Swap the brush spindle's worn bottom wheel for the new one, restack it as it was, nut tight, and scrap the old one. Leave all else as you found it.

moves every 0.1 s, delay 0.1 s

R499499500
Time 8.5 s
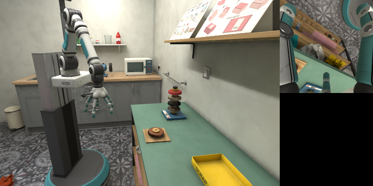C518 R437601475500600500516500599158t500410647i585472647m553573647r447573647l415472647e393459522

R501497502500502500500
R504494506500505500500
R509487512500511500500
R516480518500518500500
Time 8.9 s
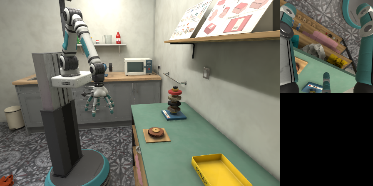C518 R439599476500600500522500598158t500410647i585472647m553573647r447573647l415472647e392459522

R522473524500524500500
R526468528500529499500
R527465531500531499500
R528465532501532500500
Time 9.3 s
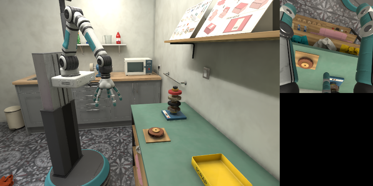C518 R449587487500600500556500583158t500410647i585472647m553573647r447573647l415472647e391455531

R528465531501532500500
R528466530501532500500
R528465531500532500500
R528466531500532500500
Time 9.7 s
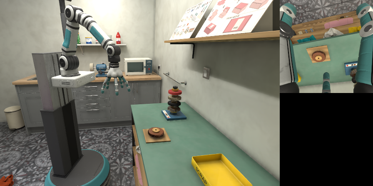C518 R461573500500600500587500549158t500410647i585472647m553573647r447573647l415472647e388452539

R526468529501530499500
R523472525501527499500
R517478518501520499500
R510485511500513500500
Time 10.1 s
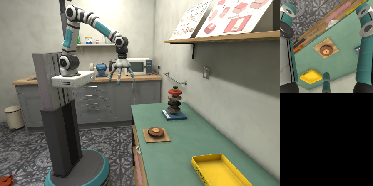C518 R472560512500600499600500509158t500410647i586472647m553573647r447573647l415472647e387451545

R504492506500507500500
R501497502
hold
hold
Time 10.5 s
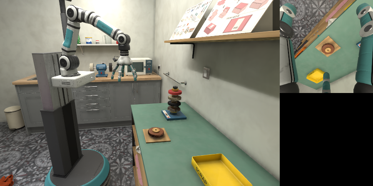C518 R474557514500600499600500500158t500410647i586472647m553573647r447573647l415472647e388451546

hold
hold
hold
R498499499
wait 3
R504499499500497497500
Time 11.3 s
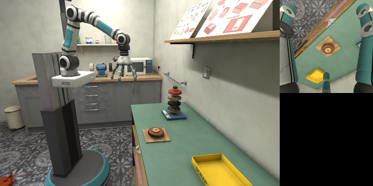C518 R474557514500600500600500500158t500410647i586472647m553573647r447573647l415472647e387451546

R511498499499494494500
R524496500497489488500
R535493502496484483500
R540489505496480480500
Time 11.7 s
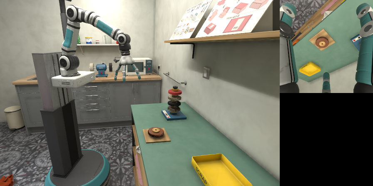C518 R482556514512599498599488512158t500410647i585472647m553573647r447573647l415472647e387451546

R542486508495479478500
R542482511495479478500
R540479515495479478500
R537477517496480479500
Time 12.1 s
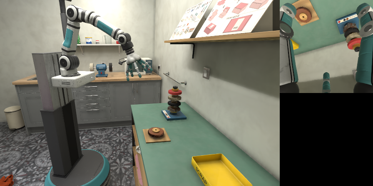C518 R501550518542591500583462542158t500410647i585472647m553573647r447573647l415472647e387451547

R533476519496481480500
R527477519496483481500
R521479518496485484500
R514484513498489488500
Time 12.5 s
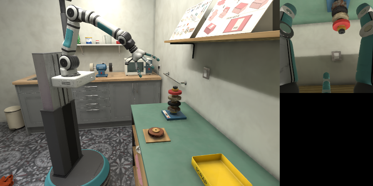C518 R515541527564577509556446563158t500410647i585472647m553573647r447573647l415472647e387450548

R508489508499493493500
R503495503500497496500
hold
hold
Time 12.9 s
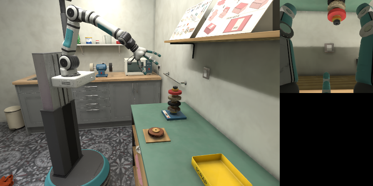C518 R519537530570570514545443569158t500410647i585472647m553573647r447573647l415472647e386450548

hold
R498501500
R498508500e500509500
R499516499e500518500
R499520499e500522500
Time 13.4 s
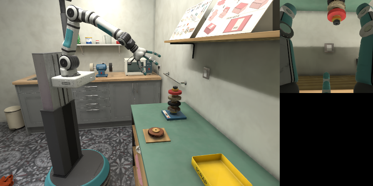C518 R519538530570570514545442568158t500410647i585472647m553573647r447573647l415472647e386451548

R499516499e499518500
R498509500e499511500
hold
hold
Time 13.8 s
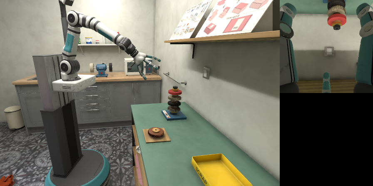C518 R519546530570570514545442568158t500410647i585472647m553573647r447573647l415472647e386459548

hold
hold
hold
B502498500
B506494500
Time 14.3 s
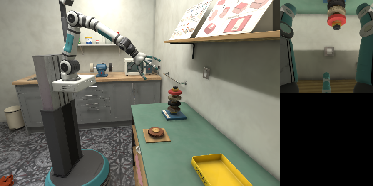C518 R519546530570570514545442568158t500410647i585472647m553573647r447573647l415472647e386459548

B512488500
B519481500
B525474500
B531469500
